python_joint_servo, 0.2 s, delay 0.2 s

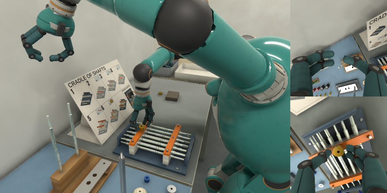R joints 110 8 -80 71 89 -84 -162, 421 170 90, 2 0 -100, -36 -93 0, 36, tips 0 -27 145, 12 26 147, -12 26 147. L joints 139 84 -101 79 -82 78 -99, 615 410 411, 51 10 -86, -43 -83 -35, 19, tips 0 18 129, 12 -17 131, -12 -17 130. Torso joints 438. Base. Camera 153 796 554, 34 -83 -43, -93 -38 1
right.servo_j([1.925, 0.134, -1.394, 1.242, 1.559, -1.463, -2.833])
right.gripper.move(0.036)
right.move_thumb(0.000, -0.027, 0.145)
right.move_index(0.012, 0.026, 0.147)
right.move_middle(-0.012, 0.026, 0.147)
left.servo_j([2.419, 1.466, -1.755, 1.373, -1.436, 1.361, -1.736])
left.gripper.move(0.019)
left.move_thumb(0.000, 0.018, 0.129)
left.move_index(0.012, -0.017, 0.131)
left.move_middle(-0.012, -0.017, 0.130)
torso.move(0.438)
base.move(0.000, 0.000, 0.000)

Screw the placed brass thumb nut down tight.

right.servo_j([1.921, 0.133, -1.395, 1.239, 1.556, -1.459, -2.832])
right.gripper.move(0.024)
right.move_thumb(0.000, -0.017, 0.143)
right.move_index(0.012, 0.018, 0.145)
right.move_middle(-0.012, 0.018, 0.145)
left.move_thumb(0.000, 0.019, 0.129)
left.move_index(0.012, -0.018, 0.131)
